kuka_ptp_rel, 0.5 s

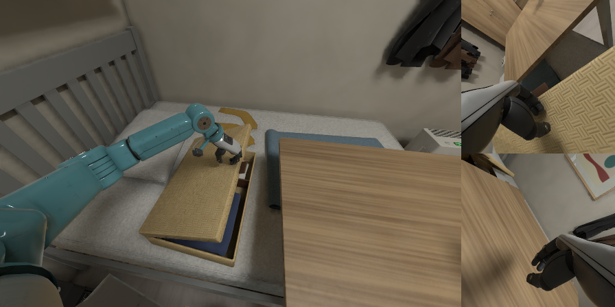R joints 17 58 28 91 74 -80 -43, 489 -555 388, 17 -12 -98, 88 46 10, 16, tips 15 31 125, 21 63 125, 4 62 126. L joints 62 39 -51 90 64 -70 -31, 582 208 279, 10 22 -97, -44 88 15, 25, tips 15 -26 124, 21 -67 125, 4 -67 125. Torso joints 218. Base. Head 22 45. Camera 182 30 758, 66 26 -71, 37 -93 0

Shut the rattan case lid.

R: GRIP(16.8)
L: PTP_REL {A1 -1.32, A2 -2.50, A3 -1.25, A4 -2.38, A5 -2.32, A6 2.39, A7 0.01}
L: GRIP(25.7)
L: SET_index({index_x 0.9, index_y -1.2, index_z 0.4})
